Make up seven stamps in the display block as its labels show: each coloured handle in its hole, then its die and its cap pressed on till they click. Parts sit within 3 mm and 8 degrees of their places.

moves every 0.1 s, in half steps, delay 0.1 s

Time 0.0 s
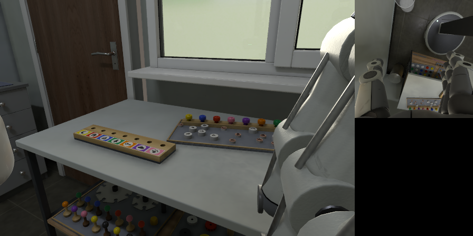C521 R532518259500600500404500527152t500408676i530590678m500590678r470590678e454406302

hold
B505500500
B518500500
B533500500
B540500500
B537500500
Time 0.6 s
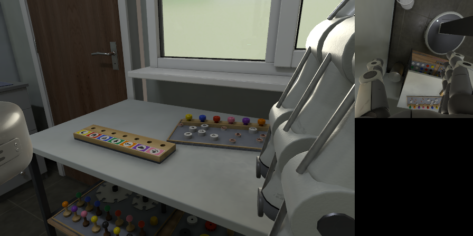C521 R535518271500600500404500527152t500408676i530590678m500590678r470590678e457406313

B524500500
hold
hold
hold
hold
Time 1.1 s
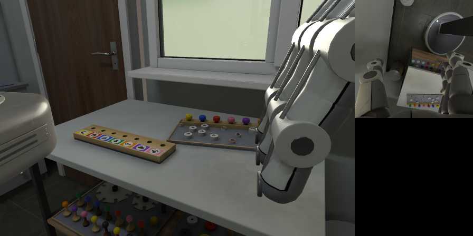C521 R537518276500600500404500527152t500408676i530590678m500590678r470590678e459406319

hold
hold
hold
hold
hold
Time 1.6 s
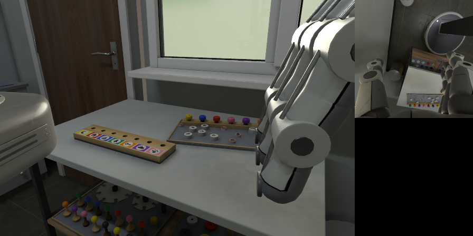C521 R537518277500600500404500527152t500408676i530590678m500590678r470590678e459406319

Ri500504498r500504498
Ri500515493r500515493
Ri500524487r500524487
Ri500527483r500527483
Ri500521485r500521485
hold
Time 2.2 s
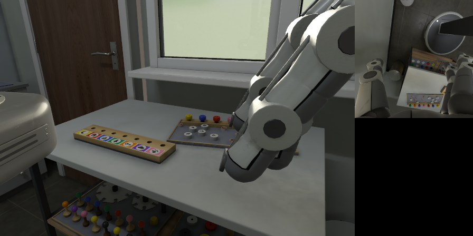C521 R537518277500600500404500527152t500407676i530612667m500590678r470612667e459406319

hold
hold
R496502536500490500500t500503500m500498500
R492506574500480500500t500511500m500489500
R491512598500474500500t500512500m500488500
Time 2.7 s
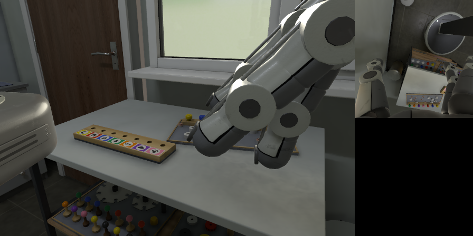C521 R536519282500600500402500522152t500409676i530624657m500588678r470624657e456405320

R490520606500472500500t500510499m500490499
R490524608500472500500t500508499m500490499
R490526608500470500500t500507500m500489500
R490526608500470500500t500507500m500488500
R490528608502470500500t500507500m500488500
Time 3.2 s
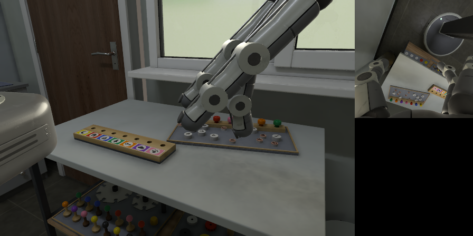C521 R534525311500600499400500494122t500424676i530624657m500569678r470624657e450403324

R488530607502470500500t500507500m500488500
R490530606500470500500t500508500m500488500
R490530608500470500500t500508499m500488500
R490532608502472500500t500509500m500488500
R490532606502472500500t500509500m500488500
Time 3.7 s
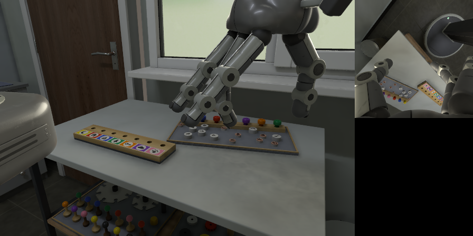C521 R531533341500600499406500466093t500435676i530624657m500551678r470624657e453405333

R490530606502470500500t500510500m500488500e521512530
R490530606502470500500t500510500m500488500
R491532604502472500500t500510500m500488500
R490534606502470500500t500510500m500495500
R490532606502470498500t500511500m500496500
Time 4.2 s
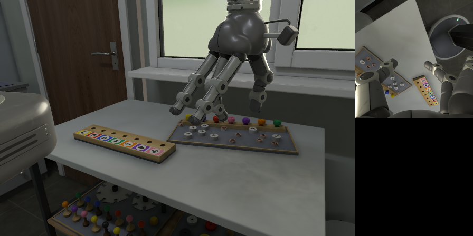C521 R529541367500600499417499444065t500447676i530624657m500535678r470624657e458409341

R490532606502472498500t500512500m500498500
R490532606502470500500t500512500
R490532606500470500500t500508500
R490532606500470498500t500508498i500499501m500486496r500499501e521534549
R490532606502470498500t500504500i500500499m500499500r500500499
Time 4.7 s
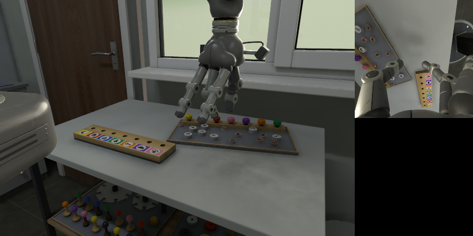C521 R526551400500600499439499421045t500462676i530624657m500530678r470624657e465419359

R491532604502472500500t500508498i500499501m500492498r500499501
R490534606502472500500t500502501i500501499m500507502r500501499
R490534608502470500500i500504497r500504497
R490532606502470498500t500499501i500503498r500503498
R490532606502470498500
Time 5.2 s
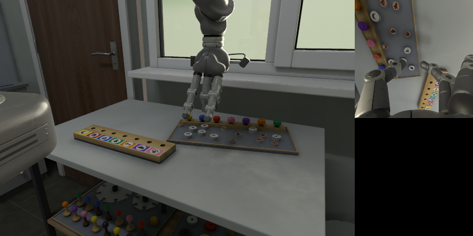C521 R523559426499600499461499408037t500467676i530624658m500528678r470624658e469429372

R490532606502472500500e517562550
R493530604502472500500e517566546
R494526594502474498500e509564543
R491522578502478498500
R495516546502488498500
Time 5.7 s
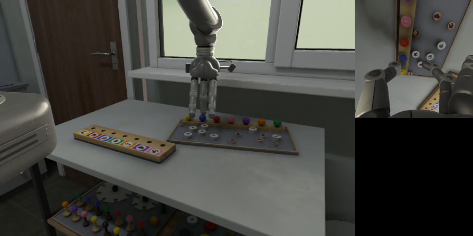C521 R521568455500600499488499401040t500467676i530624658m500530678r470624658e472447386

R500514514
R502508498502500500500
hold
hold
hold
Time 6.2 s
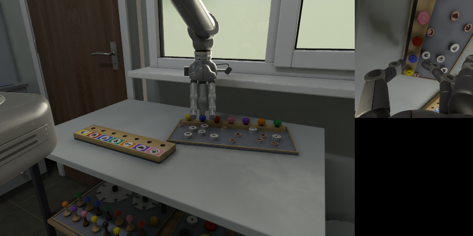C521 R520571460500600500493500400040t500467676i530624658m500530678r470624658e472453389

R502520502t500505500m500496500
R506540505m500495500
R504538502t500506500m500495500
R502518500t500505500m500495500
Rt500505500m500495500
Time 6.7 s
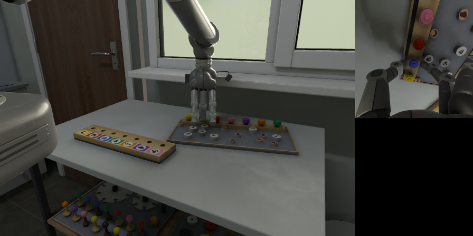C521 R521578461500600500493500400030t500472676i530624658m500526678r470624658e474457391

Rt500505500m500495500
R500496500t500505500m500495500
R500488500t500503499m500496499
R500468500t500508497i500498502m500487495r500498502
R496454500t500512495i500494505m500479491r500494505
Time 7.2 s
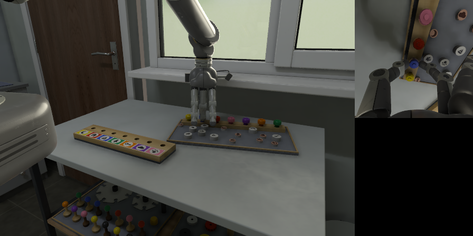C521 R521575461500600500493500400022t500477676i530624658m500522678r470624658e473455390

R479458492t500514495i500490508m500478491r500490508
R455472485500498500500t500514495m500477491
R428482476i500492506m500478491r500492506
R409486470500498500500i500492505r500492505e458438479
R399490467498496500500i500492505r500492505e456442477
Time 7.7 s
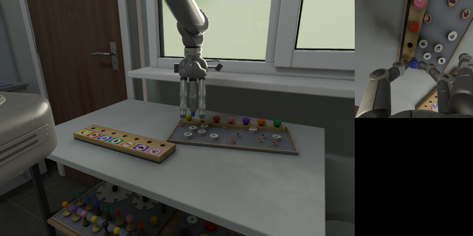C521 R509567457500600501494501400020t500477676i530613667m500521678r470613667e467445387

R399494467498496500500i500492505r500492505
R399498467498496502500i500492505r500492505
R401500467
R401502467500498500500
R399504467500496500500
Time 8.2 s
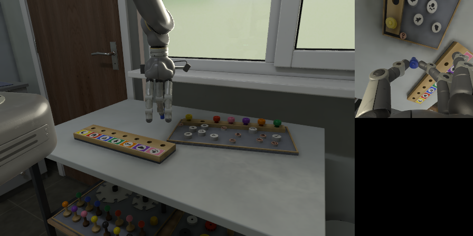C521 R481566448500600500497500400020t500477676i530601674m500521678r470601674e454431382

R399504465
R401506467498496502500
R401510467e461480490
R403512467e455484491
R420510473500498500500e446490498
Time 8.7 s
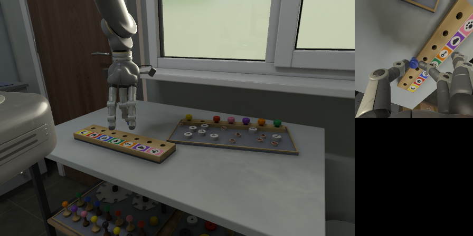C521 R451569438500600500500500400020t500477676i530600674m500521678r470600674e438422377

R442510482500496500500e447496502
R469516491e467504508
R492518497498500502500e485510512
R502510500
hold
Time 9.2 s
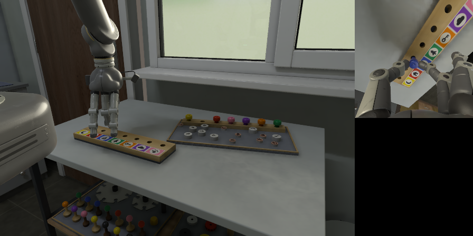C521 R443572435500600500502500400020t500477676i530600674m500521678r470600674e430423379

R500500500
hold
hold
R500504502
R498510502
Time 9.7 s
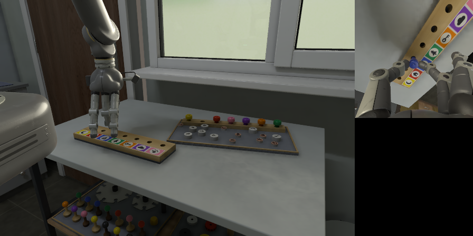C521 R443573435500600500502500400020t500477676i530600674m500521678r470600674e430423380

R498516502
R500518500
R500520500
R500522500
R500514500
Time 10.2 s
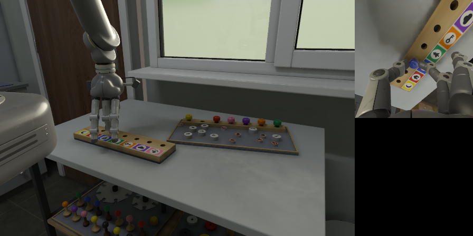C521 R442577435500600500502500400020t500477676i530600674m500521678r470600674e430426382

hold
hold
Rt500511496i500499500m500483494r500499500
Rt500504499i500499500m500494499r500499500
R500502500t500499500i500501500m500501500r500501500
Rt500498500i500501500m500502500r500501500
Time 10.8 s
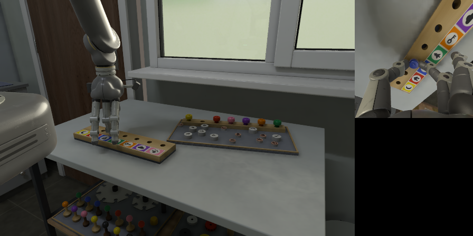C521 R442578436500600500502500400021t500477676i530599675m500521678r470599675e430426383

Rt500497500m500503500
Rt500496500m500503500
Rt500491500i500512493m500507500r500512493
Rt500490500i500517488r500517488
Rt500491500i500515489m500504500r500515489
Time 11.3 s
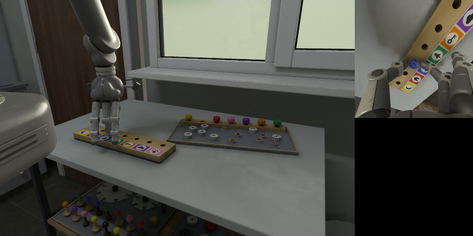C521 R442579436500600500502500400031t500472676i530603673m500526678r470603673e430427383

Rt500493500
Rt500499500i500507495r500507495
Rt500502500
R500498500t500503500i500507495r500507495
R500494498t500503500i500505496r500505496
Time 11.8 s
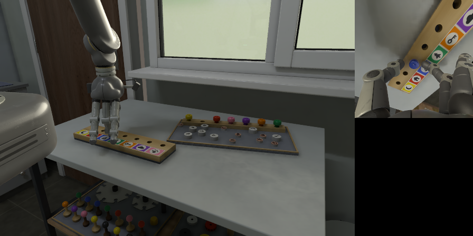C521 R442579436500600500502500400042t500464676i530615665m500530678r470615665e430427383

R500488498i500505495r500505495
R500474500i500506494r500506494
R504462502
R523466511i500503497r500503497
R546480519
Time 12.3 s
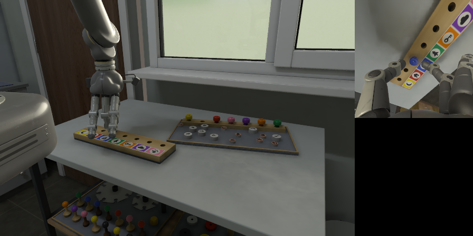C521 R443573436500600500502500400040t500467676i530619662m500530678r470619662e429424380

R573492532500500500500i500503497r500503497
R590494540i500503497r500503497
R598494543
R598494543i500505496r500505496
R596496543
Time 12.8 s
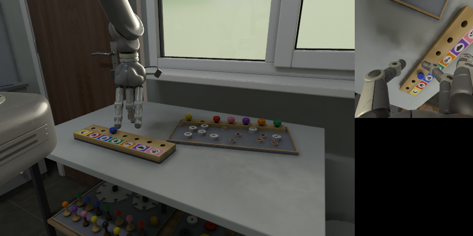C521 R465569446500600500502500400040t500467676i530616665m500530678r470616665e441429384

R596498543i500505496r500505496
R598500543i500505496r500505496
R598502543i500504496r500504496
R598504543
R594506541i500504496r500504496
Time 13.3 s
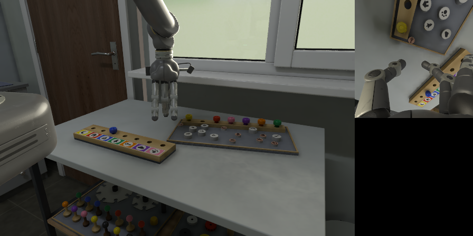C521 R490569456500600499502499400040t500467676i530621660m500530678r470621660e452438390

R577508533
R558510524
R529512513
R508512505
R498508500
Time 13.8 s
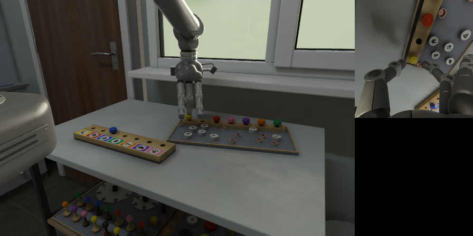C521 R508572464500600499502499400040t500467676i530621660m500530678r470621660e461451395

R498502500
R500500500
hold
R500502500t500504500i500504497m500496500r500504497
R500514500t500505500m500495500e508506499
R500528498m500495500
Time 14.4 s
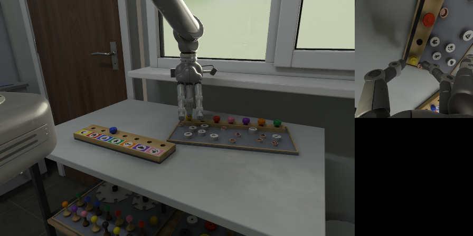C521 R508573464500600500502500400036t500469676i530623659m500529678r470623659e462452395

R502526498t500505500m500495500
R500516500t500505500m500495500
Rt500505500m500495500
Rt500505500m500495500
R500496500t500502499m500496498
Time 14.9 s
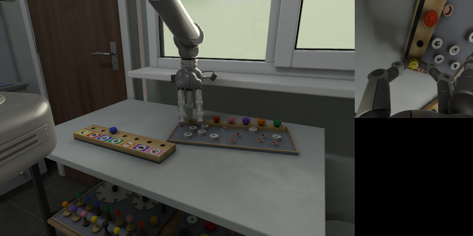C521 R508578464500600500502500400024t500475676i530625657m500522679r470625657e463454395

R500488500t500507497i500495504m500488495r500495504
R500470500t500512495i500493506m500480491r500493506
R494454499t500514495i500493506m500479492r500493506
R470462495i500492506m500479492r500492506
R443480488500498500500i500492506r500492506
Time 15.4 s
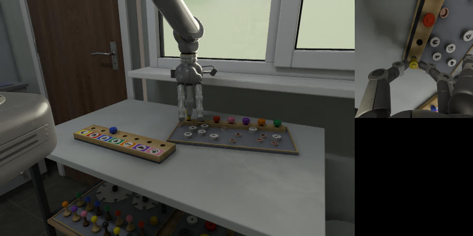C521 R508572464500600500502500400021t500476675i530619662m500520677r470619662e462450394

R417492483500494500500i500492506r500492506
R399492481500494500500i500492505r500492505
R390494480498494500500i500492505r500492505
R390496480498494500500i500492505r500492505e449460484
R390498478498494500500i500492504r500492504
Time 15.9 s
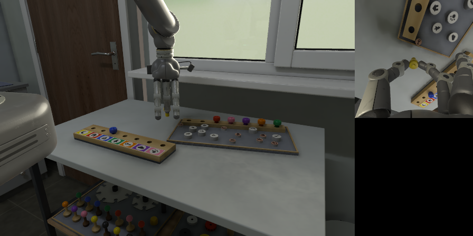C521 R481569459500600500507500400021t500476675i530606671m500520677r470606671e446436389

R392498478500494502500
R390500478500494502500
R392500478498494500500i500495502r500495502
R392500478498492500500
R390502480500492502500
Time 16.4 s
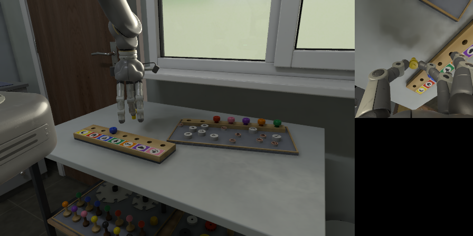C521 R454568454500600500512500401021t500476675i530598675m500520677r470598675e434430386

R392504480500494502500e455486487
R396506480498494500500e455490489
R409506482
R431508486500496502500
R465514492
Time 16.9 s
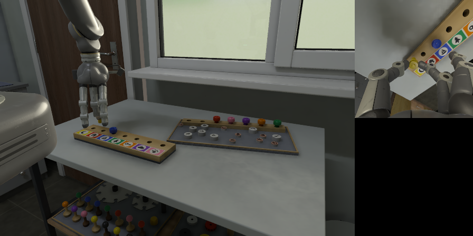C521 R424570448500600500518500402020t500476675i530595676m500520677r470595676e419426383

R490518499
R500512500
hold
hold
hold
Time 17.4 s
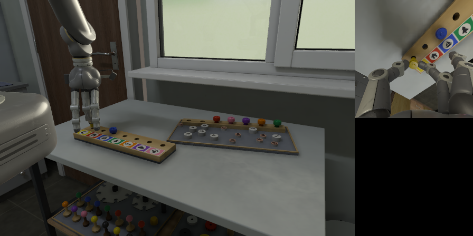C521 R421572447499600500519500402020t500476675i530595676m500520677r470595676e419427384

R502506502
R502512502
R500516500
R500518500500500498500
R500520500
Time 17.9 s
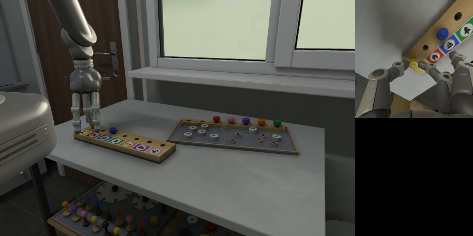C521 R421575447499600500519500402020t500476675i530595676m500520677r470595676e419429385

R500520500
R500514500
hold
hold
hold
